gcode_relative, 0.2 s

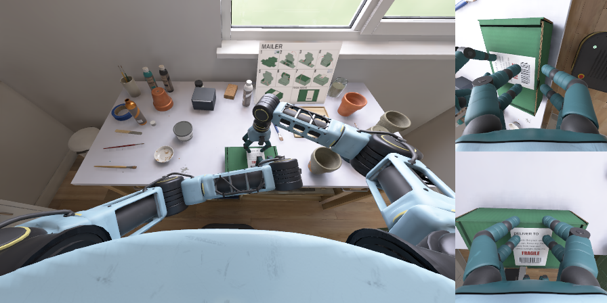R 470 -114 839, 0 0 -100, 7 -100 0, 33, tips 18 -25 131, 19 25 131, -19 27 132, -19 -27 132. L 348 -131 856, 42 2 -91, -90 -5 -42, 31, tips 18 24 131, 19 -23 131, -19 -23 131, -19 24 131. Base. Head 1 60. Camera 116 1 1395, 51 1 -86, 1 -100 0

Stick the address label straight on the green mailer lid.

T1 G91 G1 X0.8 Y0.6 Z10.5 A0.0 B0.0 C0.0 S33.3
T1 M100 (middle) 0.0 -1.0 -0.8
T1 M100 (ring) 0.0 1.0 -0.7
T2 G91 G1 X-0.9 Y10.7 Z10.3 A0.0 B0.0 C1.5 S30.8
